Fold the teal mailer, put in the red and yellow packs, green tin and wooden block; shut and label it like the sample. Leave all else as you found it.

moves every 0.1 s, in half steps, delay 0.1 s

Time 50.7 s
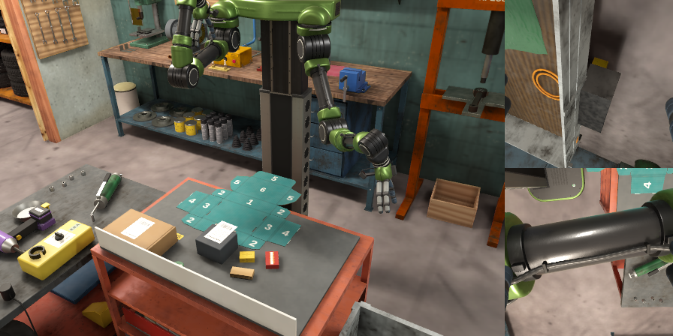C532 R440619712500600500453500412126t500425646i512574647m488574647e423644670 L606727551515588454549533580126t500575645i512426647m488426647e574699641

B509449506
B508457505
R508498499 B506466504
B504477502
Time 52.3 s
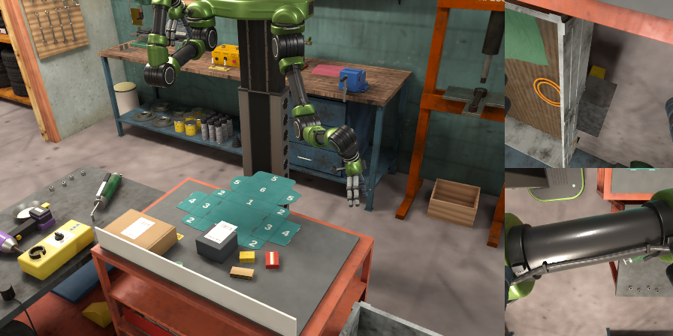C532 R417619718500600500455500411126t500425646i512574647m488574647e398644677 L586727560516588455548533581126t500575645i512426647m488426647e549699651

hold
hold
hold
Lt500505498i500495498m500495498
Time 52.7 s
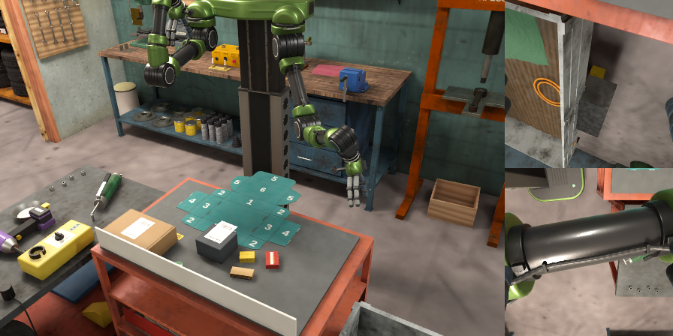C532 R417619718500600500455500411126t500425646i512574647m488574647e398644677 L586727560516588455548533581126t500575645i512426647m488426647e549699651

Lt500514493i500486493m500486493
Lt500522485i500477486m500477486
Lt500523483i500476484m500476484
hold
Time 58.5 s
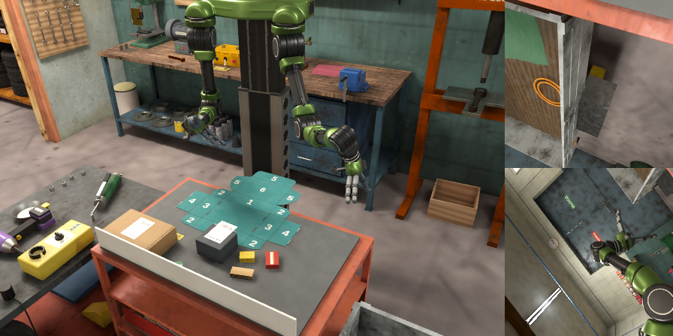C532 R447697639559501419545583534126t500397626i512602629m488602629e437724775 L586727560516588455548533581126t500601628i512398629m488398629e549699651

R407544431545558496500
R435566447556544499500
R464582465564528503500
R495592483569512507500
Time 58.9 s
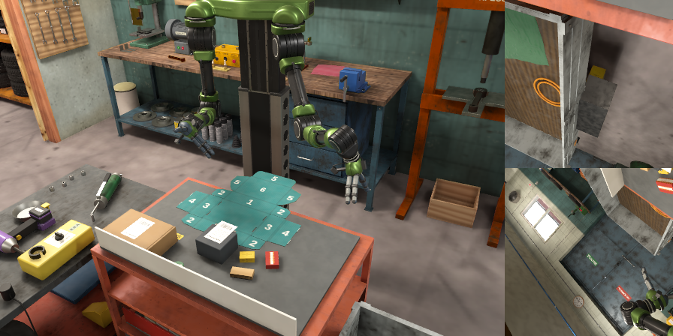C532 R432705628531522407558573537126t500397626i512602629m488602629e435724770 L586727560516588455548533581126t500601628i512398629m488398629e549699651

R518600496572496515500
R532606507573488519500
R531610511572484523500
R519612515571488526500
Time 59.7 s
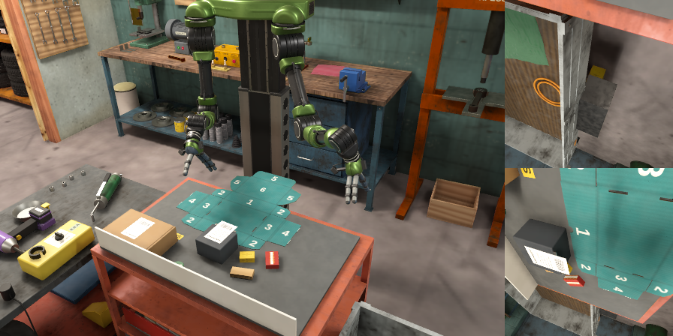C532 R434740629519586452544537582126t500397626i512602629m488602629e434724755 L586727560516588455548533581126t500601628i512398629m488398629e549699651

R460558534560520529500
R462544537553522529500
R464528539548524527500
R470518537543524524500
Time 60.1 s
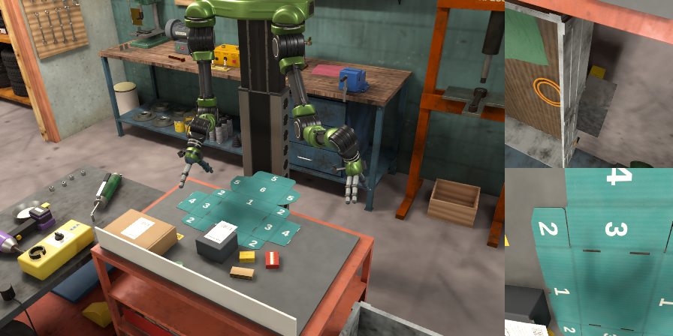C532 R428750635501598481549516586126t500397626i512602629m488602629e434723745 L586727560516588455548533581126t500601628i512398629m488398629e549699651

R472508536540524521500
R477502534536522520500
R481496533531522519500
R486492530526520517500
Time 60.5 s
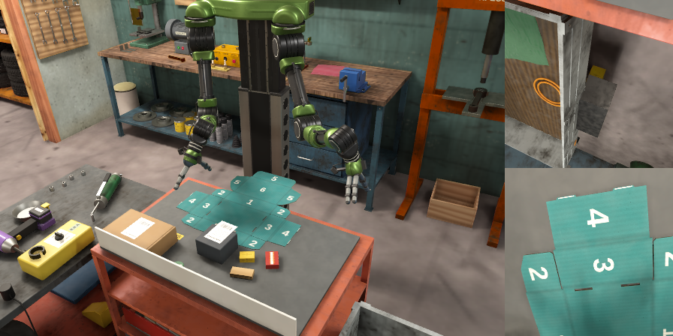C532 R423752641488599503558504581126t500397626i512602629m488602629e436721737 L586727560516588455548533581126t500601628i512398629m488398629e549699651

R490490528523518514500
R493488523520516510500
R494490521516512510500
R495492516513510506500
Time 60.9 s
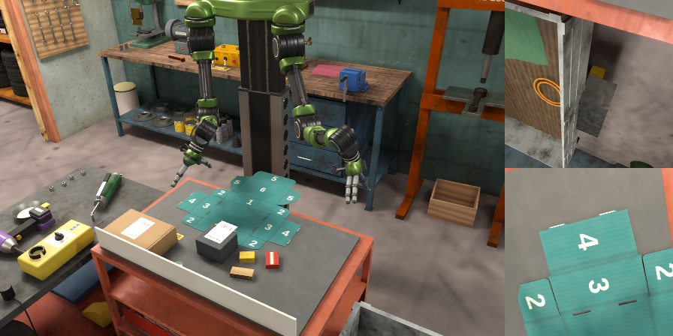C532 R421751645481597517566499575126t500397626i512602629m488602629e437719733 L586727560516588455548533581126t500601628i512398629m488398629e549699651

R495494512508508506500
R499494509
hold
hold
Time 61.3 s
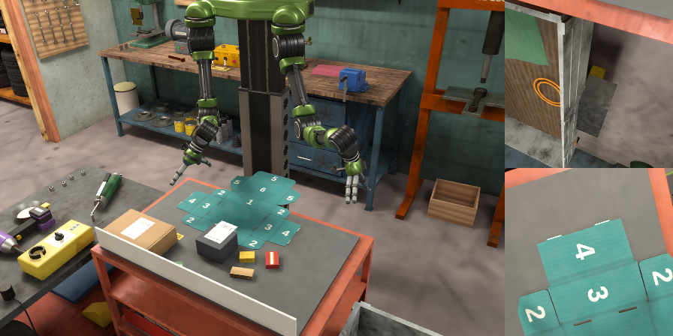C532 R421750647479595523569498572126t500397626i512602629m488602629e437719730 L586727560516588455548533581126t500601628i512398629m488398629e549699651

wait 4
R497498505
hold
hold
hold
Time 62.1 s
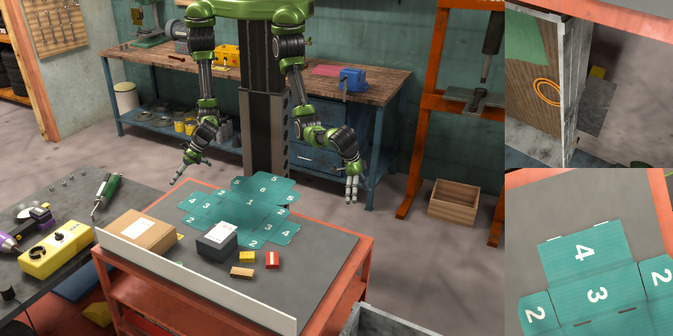C532 R421749647479595523569498572126t500397626i512602629m488602629e437719730 L586727560516588455548533581126t500601628i512398629m488398629e549699651

R499510503t500502501i500498501m500498501 L471516515471484501500t500500501i500501501m500501501
R498520501t500503503i500498502m500498502 L441534527444464503500i500500499m500500499
R496530501t500511509i500491507m500491507 L414550540431440516500t500496503i500502501m500502501
R494532502500500500500t500506504i500494504m500494504 L401548544436422531500t500497502i500503502m500503502
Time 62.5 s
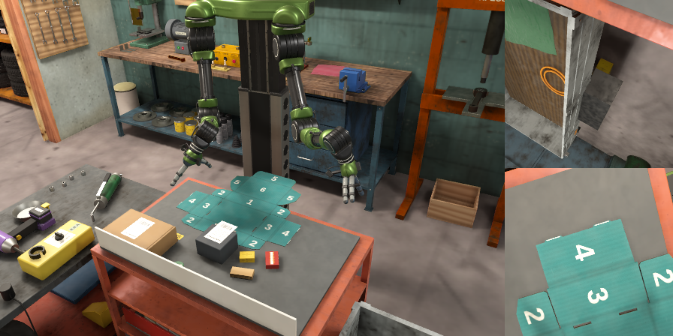C532 R421751647479595523569498572126t500399629i512601630m488601630e437719731 L581730561521579443539547579126t500602628i512399629m488399629e546704657

R494532502t500503501i500496502m500496502 L399548545449410552500t500497502
R496532499t500500499i500498500m500498500 L398552543460402565500t500492506i500507506m500507506
R497532499t500502501i500497501m500497501 L400552540476398575500t500501499i500501500m500501500
R497532499t500506504i500496502m500496502 L399552539489394579500t500496503i500505503m500505503
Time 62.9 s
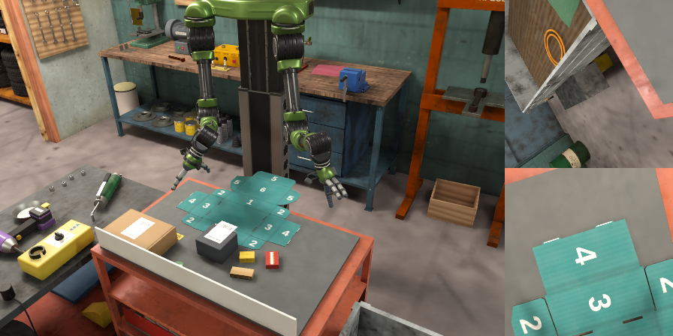C532 R420757647479595523569498572126t500404632i512594634m488594634e437719731 L565738568532568434486572568126t500596633i512403633m488403633e539715672

R498534501t500516509i500489506m500489506 L397550539506396578500t500502498i500500499m500500499
R497536499t500505503i500495503m500495503 L399550539521400573500t500498501i500501501m500501501
R498538501i500498501m500498501 L400548536537408564500t500490506i500508505m500508505
R498538501t500504503i500496503m500496503 L403546533547414554500t500498501i500504502m500504502
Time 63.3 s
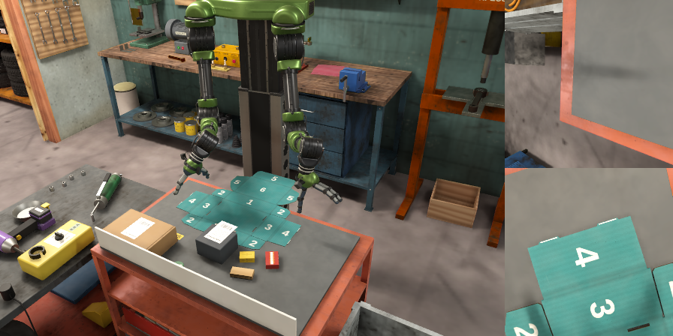C532 R420762646479595523569497572126t500415638i512587638m488587638e437719732 L550747574533583455426552543126t500596633i512404633m488404633e537716674

R498528501t500498500i500500501m500500501 L407546532546418544500t500501499i500500499m500500499
Rt500503502i500497502m500497502 L410546533539418536500t500501499i500499499m500499499
Rt500496498i500501499m500501499 L414546534523414533500i500501500m500501500
L420544532509408529500t500497502i500503502m500503502
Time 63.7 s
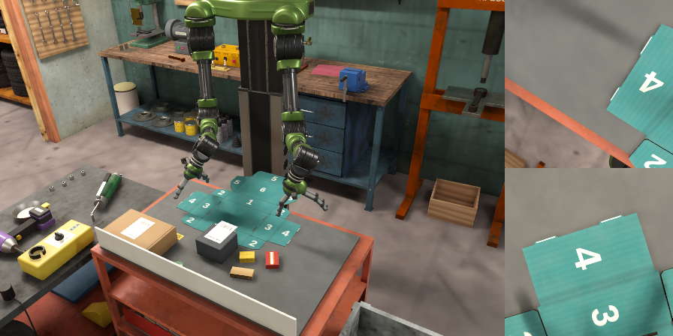C532 R420767646479595523569498572126t500414639i512586639m488586639e437719732 L535755579523597490404524512126t500593634i512408635m488408635e535713668

Ri500502499m500502499 L428544531500404527500t500495503i500501501m500501501
L436544529496402527500t500497502i500503502m500503502
L443542526496402527500t500495503i500504502m500504502
L452540522495406525500t500501500i500501501m500501501
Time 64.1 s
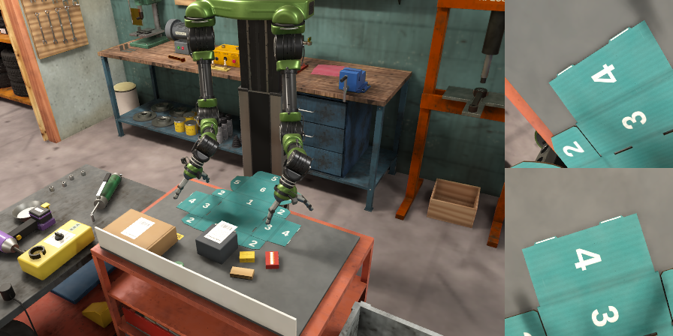C532 R420767646479595523569498572126t500412637i512587638m488587638e437719732 L523763584511599500408510461126t500589637i512410636m488410636e533716675

L467526515495432518500t500496502i500504502m500504502
Lt500492504i500507504m500507504
Lt500501500i500500501m500500501
Li500498499m500498499
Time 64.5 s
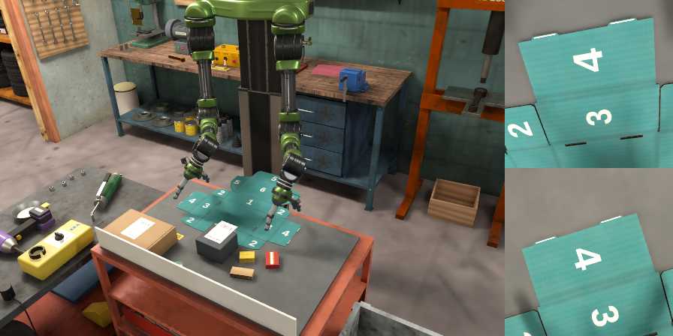C532 R420767646479595523569498572126t500412637i512587638m488587638e437719732 L518767586501600501428501431126t500584639i512415639m488415639e532720683

L501498502500498500500
L501498502
hold
hold
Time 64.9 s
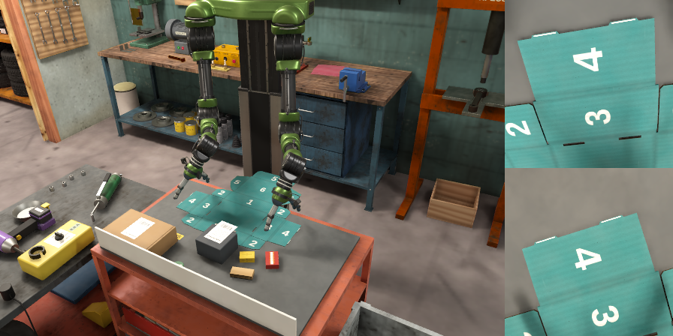C532 R420767646479595523569498572126t500412637i512587638m488587638e437719732 L518767586500600501428501430126t500589637i512412638m488412638e532720684

R498530501 L501530502
R500560500 L501560502
R500578500500498500500 L501580504498500501500
R499576498 L503576501
R500562500 L501562502
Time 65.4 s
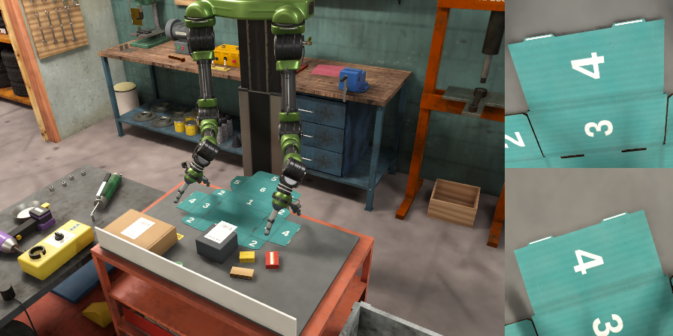C532 R420774646479595523569497572126t500412637i512587638m488587638e437719732 L518774586500600501428501430126t500589637i512412638m488412638e532720684

R501548502 L501548502
R501530502 L499530503
hold
R499506503t500501500 L499506504t500499500
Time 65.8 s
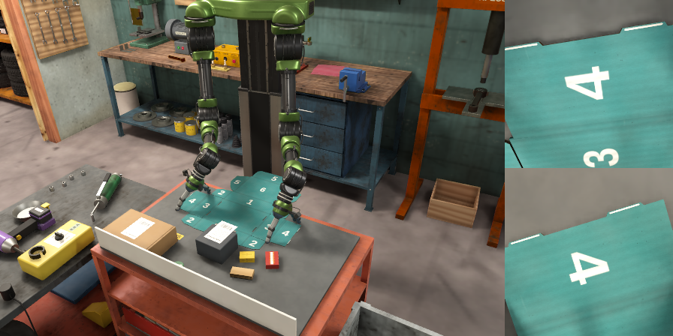C532 R420782645479595523569498573126t500411637i512587638m488587638e437719731 L518783585500600500429500430126t500590637i512412637m488412637e532720684

Li500501501m500501501
Rm500499501
Rm500499500 Lt500499500
R496504508t500504502i500497501m500496502 L497504509
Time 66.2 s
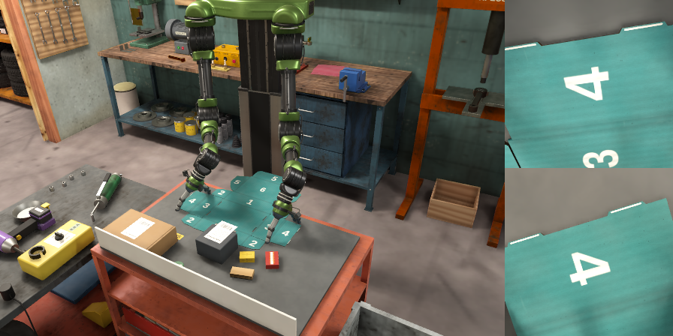C532 R420783645479595522569498573126t500412637i512587638m488589637e437719731 L518783585500600500429500430126t500589637i512411637m488411637e532720684

R490502516t500508504i500494503m500493503 L494502521500498500500i500502501m500502501
R479500526502498499500t500512506i500491504m500490505 L484502536
R464500539502496499500t500515507i500490505m500488506 L473502555500496500500i500502501m500502501
R447502551502494499500t500514507i500492504m500488506 L457502570500494500500i500502502m500503502
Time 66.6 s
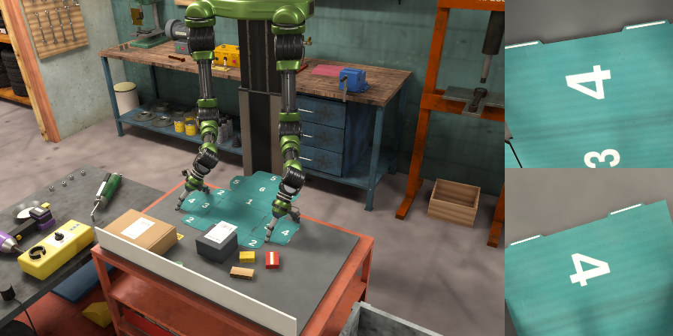C532 R418782646479595522568498573126t500416639i512581641m488586638e436719732 L517783587501600500429500430126t500590636i512412638m488412637e532720686

R429506560502494499500t500508504i500497502m500492504 L442502581500492500500t500495503i500505503m500505503
R416506565502494499500t500507504i500498502m500492505 L431502585501492502500t500491505i500507504m500507504
R407506563502494499500t500502502i500502500m500495504 L420502584501494502500m500507504
R402506561i500501500m500494504 L415504582501494502500t500494503m500505502
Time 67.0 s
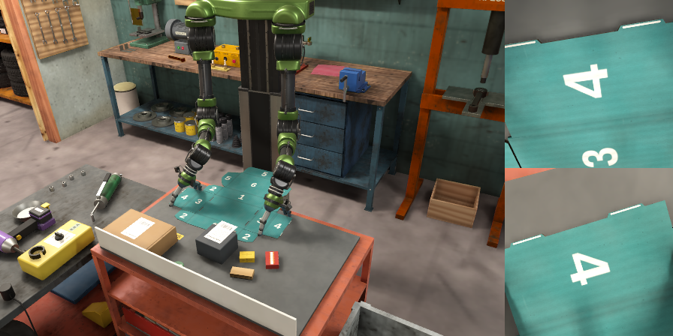C532 R408782654478595521565499576126t500419641i512577644m488585640e434722741 L509783599501600499432500427126t500587638i512414639m488414639e531723696

R399508559502496499500t500503502m500493504 L412506579t500498501i500503501m500503501
R403508556t500503502 L414506574502494499500t500499501i500502501m500501501
R412506553503498501500t500503502i500501500m500494503 L421506567t500500501i500501501m500500501
R427506548503498501500t500502501i500502500 L434506557t500499501i500502501m500501501
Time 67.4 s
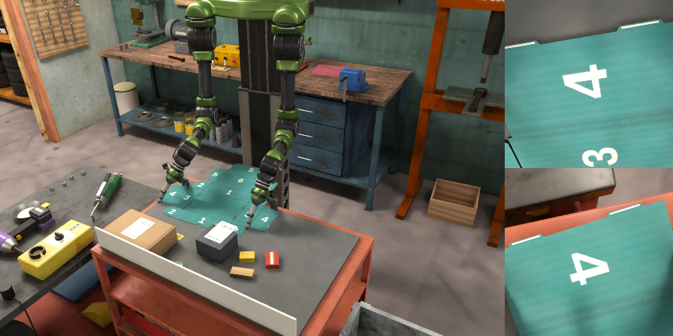C532 R393782662478595520563499578126t500417641i512578644m488585640e432723749 L495783610501600500434500425126t500587637i512415639m488415639e531724706

R443506539m500495503 L448506546501498502500i500501500m500501500
R461506529t500501500i500502499m500495503 L465504534t500498501i500500499m500501500
Lt500499501m500500499
L490504514i500499500
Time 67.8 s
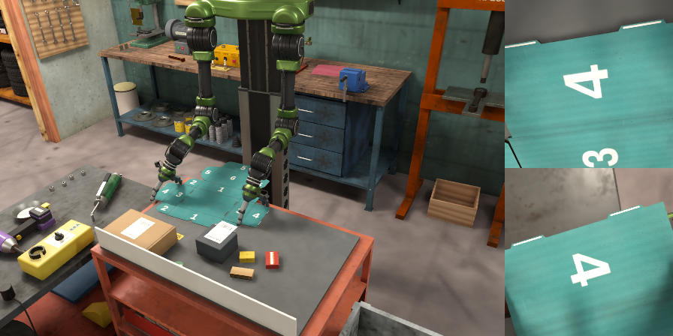C532 R384783668477595521562498578126t500417641i512580643m488586640e431724753 L487783616500600499434500425126t500588637i512414638m488414638e531724710

Rt500501501
L498504507t500499500
R499500503500500500500 Lm500500501
hold
R499500503
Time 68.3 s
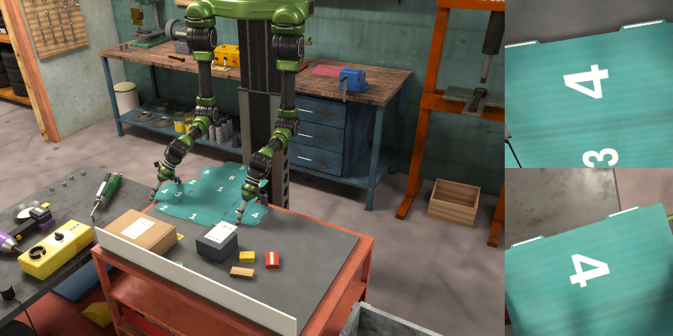C532 R384783668477595521562498578126t500416641i512581643m488586640e431724753 L487783617500600500435500424126t500588637i512413638m488413638e532724710

R499496503m500496502 L500500506t500496503i500504502m500504502
R500482500t500501500m500499501 L496484514502504499500t500492504i500506503m500506503
R503464497499500496500t500499499i500501499m500501499 L493464525502510499500t500489505i500510505m500510505
R505454490500500494500 L488450542504520501500t500484507i500514506m500514506
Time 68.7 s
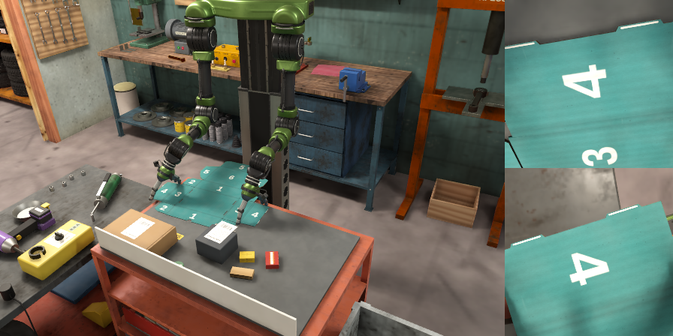C532 R383782668477595521562497578126t500417641i512581643m488585640e431724753 L486782618500600500434500425126t500585639i512415640m488416640e532724710

R508452485499502490500i500501500m500496502 L484444555504530501500t500490505i500510505m500509505
R510456480500502487500t500504502i500497502m500493504 L480452567507536502500t500503500i500498500m500498500
R510458478500502485500t500502501i500499501m500495503 L478464576509540501500t500500502i500502503m500502503
R512462477500502485500t500503502i500497502m500495503 L476476581509540501500t500506498i500496499m500496499
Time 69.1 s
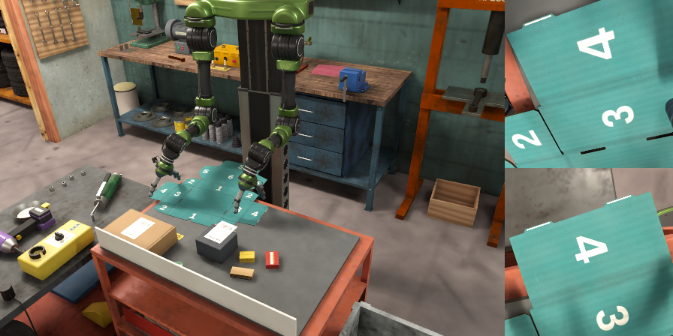C532 R385774666483596521562494578126t500417641i512581643m488582642e431724751 L484774626500600503423502436126t500577644i512423644m488423644e533724714

R511464475500500485500t500502502i500495503m500495503 L474488584509540501500t500500501i500501501m500501501
R512470473500500485500m500495503 L473494586509540501500
R514474470500500485500t500503503i500494503m500494503 L471498587509540501500t500497502i500503502m500503502
R515480468500502485500t500505503 L472498589509540501500t500496501i500503501
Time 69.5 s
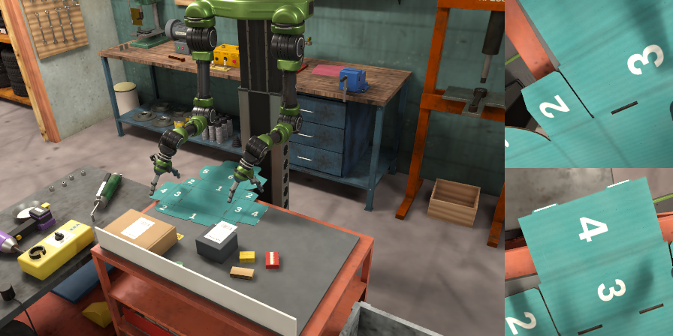C532 R387769661491597521562489578126t500420643i512576646m488577645e429723746 L479772640501600507411504455126t500578644i512423645m488423645e536724718

R516484465500502487500t500508503i500495501m500495501 L472498589509538501500t500488505i500509504m500510504
R519488462500502485500t500508503i500496501m500496501 L474500588509538501500t500497501i500501501m500502501
R519492462501500485500t500515505i500490503m500490503 L474500588509540501500t500488504i500509504m500510503
R521496460500500485500t500504500i500497500m500497500 L474502588509540501500t500501498i500502499m500501499
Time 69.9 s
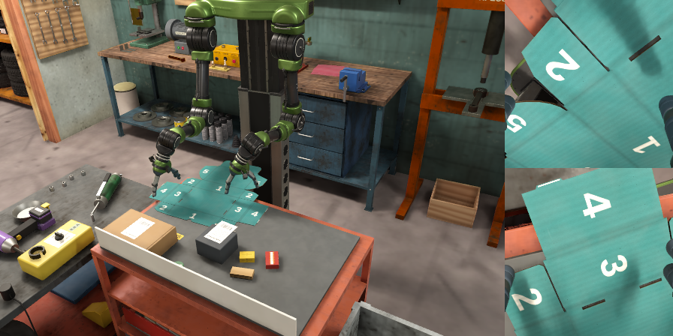C532 R389767656498598521562484577126t500428646i512571647m488571647e427721740 L475772653503599511403505475125t500571647i512428647m488429648e539724722

R520498458500502485500i500497499m500497499 L474502588509540501500t500497501i500504501m500503501
R520500458500502485500t500497497m500500498 L473504586509540501500t500488502i500510502m500510502
R520498458500502485500t500501498i500498499m500498499 L474508588509538501500t500499499i500501499m500502499
R521498460500500485500t500503499i500496499m500496499 L473512586509538501500i500500498m500500498
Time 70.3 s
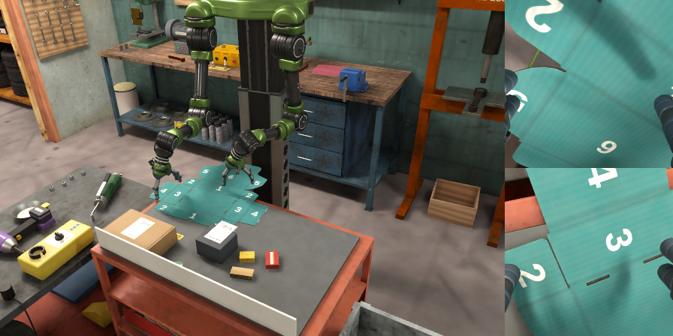C532 R393767649506597521561479577118t500431646i512566647m488566647e425719733 L470772667505599514400506497110t500563649i512435649m488436649e542723724

R521498460500502487500t500504500i500496500m500495500 L473516586509538501500t500505496i500497497m500497497
R520498458500502487500t500505500i500496500m500496500 L473518586509540501500t500500498i500501498m500501498
R520498458500502485500t500505501i500497501m500497501 L476520581509538501500t500498499i500503499m500503499
R520498458500500485500t500516502i500488502m500488502 L483516560507528502500t500498500i500502500m500502500
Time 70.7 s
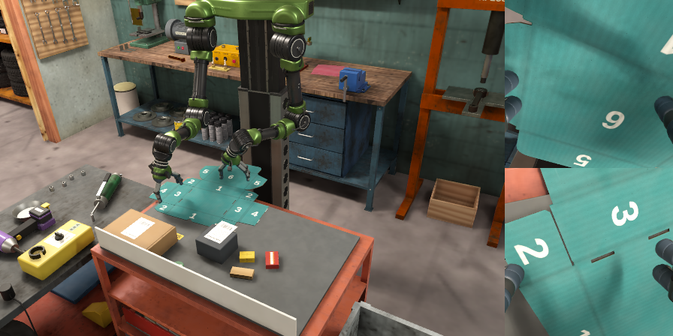C532 R396767642514597522560474576108t500436646i512562647m488562647e424717727 L466775681508598517402505519112t500565646i512436647m488436647e545723724

R521498460500500485500t500504500i500496500m500495500 Lt500489502i500508502m500508502
R521500460500500485500t500502499i500497499 Lt500498500i500502500m500502500
R520500458498502486500t500500499i500499499m500499499 L499500504t500495501i500505501m500505501
R520500458498502486500t500502499i500497499m500497499 Lt500504499i500499499m500498499
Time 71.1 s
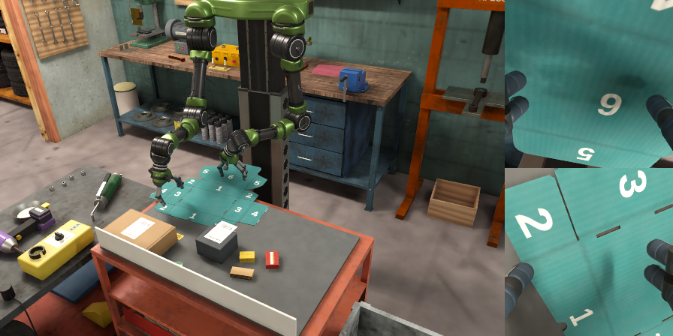C532 R399767635522595522557469576095t500443646i512556647m488555647e422713720 L464777687509598519404504528101t500559646i512441647m488441647e546723723

R521500460498502486500t500504500i500496500
R521500460500502485500t500504500i500496500m500496500 Lt500503499
R521502460500502485500t500504500i500495500m500495500
R520502458500500487500t500504500i500495500m500495500 Li500499500
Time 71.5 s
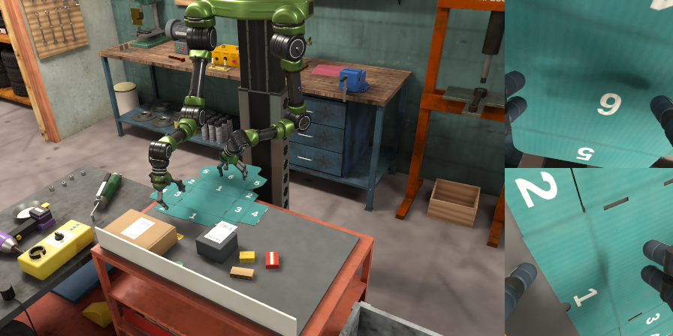C532 R403767628529593521556465576087t500447646i512552647m488551647e420710714 L464777687509598519404504528105t500562646i512440647m488439647e546723723

R520504458500500487500t500504500i500495500m500495500
R519504460500500487500t500504500i500495500m500496500
R519506462500502485500t500504500m500497500 L501502502
R512512473t500506500i500495500m500495500 L501510502
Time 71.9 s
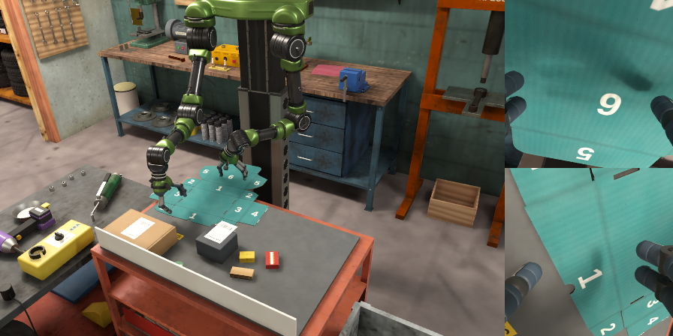C532 R406768621536591522553461575077t500452646i512546647m488546647e419704707 L464777687509598519404504528106t500562645i512439647m488439647e546723723

R508520485t500502500i500499500m500499500 L501522502
R503526497t500506500i500494500m500494500 L501530504493500504500
R503528501t500499500i500501500m500501500 L502532506484500509500
R501528504 L504532507475500514500
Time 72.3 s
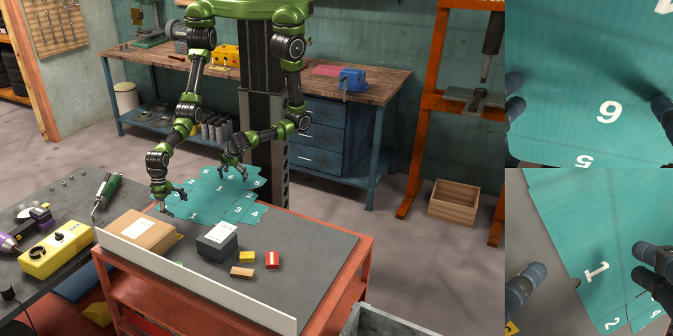C532 R407771618540589521552459575069t500456646i512542647m488542647e418701703 L464780687508598518404503528106t500562645i512439647m488439647e546723723

R501528504 L504530507474500517500
R501520502 L504520505479500513500
hold
L501504502495500504500
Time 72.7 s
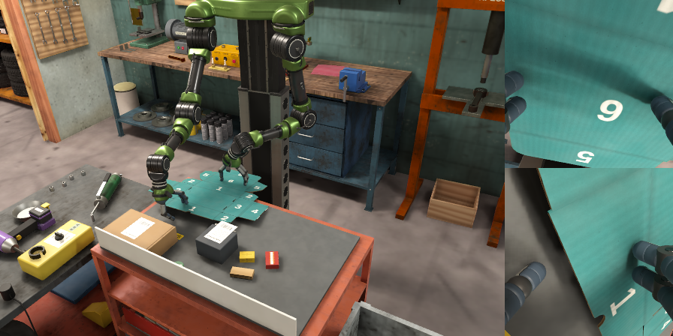C532 R408775619539589521552459575072t500455646i512544647m488544647e417700702 L465784687501600505404499528106t500562645i512439647m488439647e553721726

hold
hold
hold
R508500518
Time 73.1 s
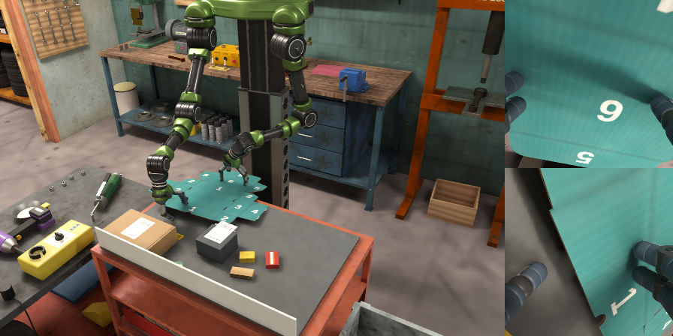C532 R407775619539590521552460575072t500456646i512545647m488544647e417700702 L465785687500600504404499528106t500562645i512439647m488439647e554721727

R515500533t500498500
R523500545
R524500549 L501496502
R519500540 L501490502507500496500
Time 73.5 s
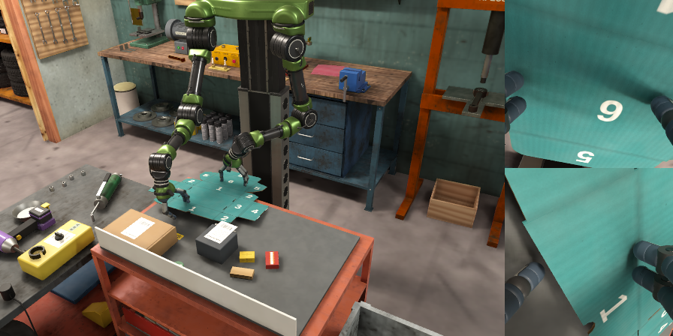C532 R409775622539590520552460575074t500453646i512545647m488544647e419704706 L464785687500600504404499528106t500562645i512439647m488439647e554721727

L499480498515500489500
L498464492522500484500
Rt500501500 L496450480524500484500t500501500i500499500m500499500
L501438458
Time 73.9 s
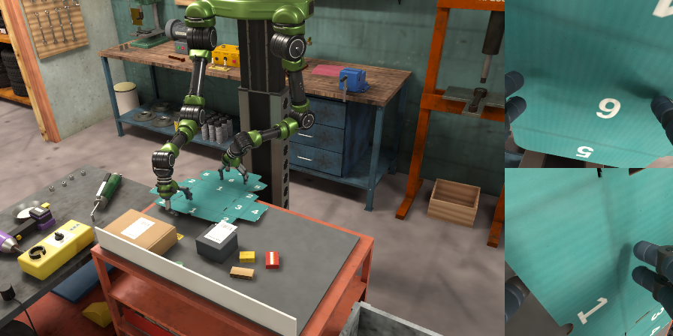C532 R411775626539590521552460575074t500453646i512545647m488544647e421708711 L464781687505599512404501528106t500562645i512439647m488439647e550722725

L504434434505502496500t500503500i500497500m500497500
Rt500501500 L508438407494502502500t500502500
L511450389489502504500t500503500i500497500m500497500
L512466374485502505500m500498500
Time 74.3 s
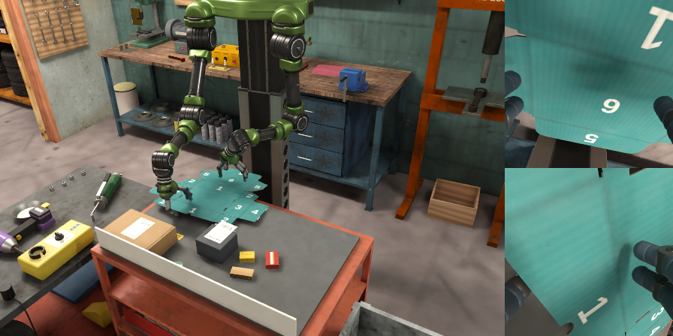C532 R411775626539590521552460575073t500454645i512545647m488544647e421708711 L465772676507599515404502529111t500565645i512436647m488437647e542724721

L512480368485504505500t500503500i500497500m500497500
L511488364485504505500
Rt500501500 L511492364485504505500t500503500i500497500m500497500
L511492362485502505500
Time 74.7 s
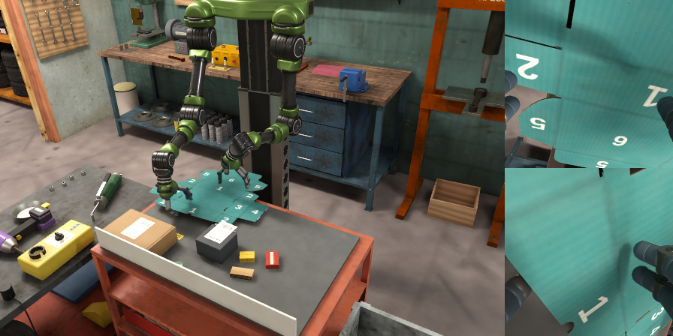C532 R411775626539590521552460575073t500454645i512545647m488544647e421708711 L467768654504600507405502530118t500568645i512433647m488433646e534724715

L511496370485502505500
L509516405489502504500
L506538448
L503550482
